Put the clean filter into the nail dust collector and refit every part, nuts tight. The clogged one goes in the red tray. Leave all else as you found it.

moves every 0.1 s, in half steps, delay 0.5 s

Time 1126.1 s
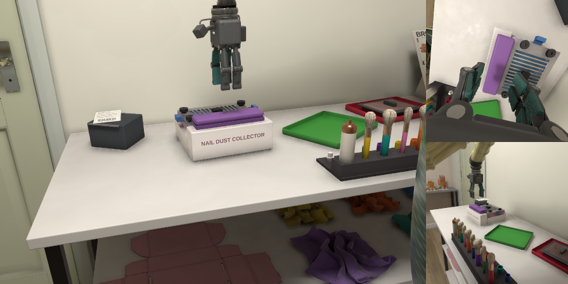C522 R506542476500600500471500596060e621449473

hold
hold
hold
hold
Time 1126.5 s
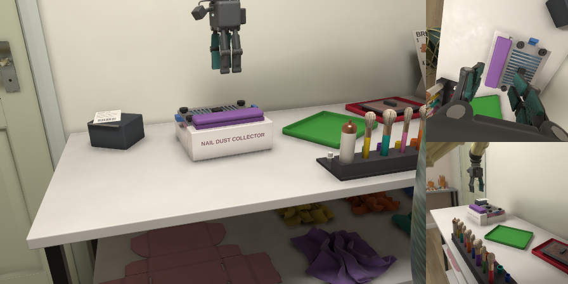C522 R506538476500600500471500596060e622448472

hold
R500502500
hold
hold
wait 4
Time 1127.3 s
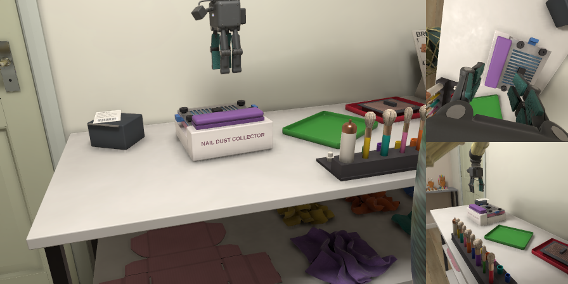C522 R506539476500600500471500596060e622448472

hold
hold
hold
hold
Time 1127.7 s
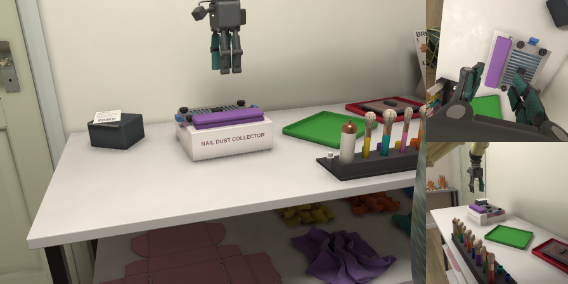C522 R506539476500600500471500596060e622448472

hold
hold
hold
hold
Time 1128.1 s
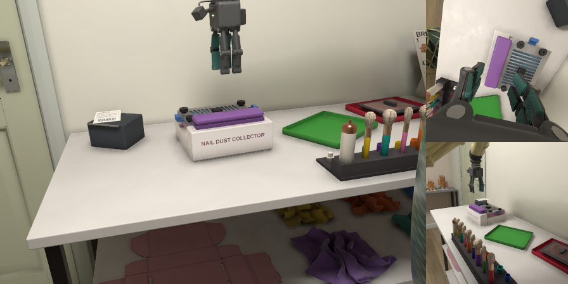C522 R506539476500600500471500596060e622448472

done
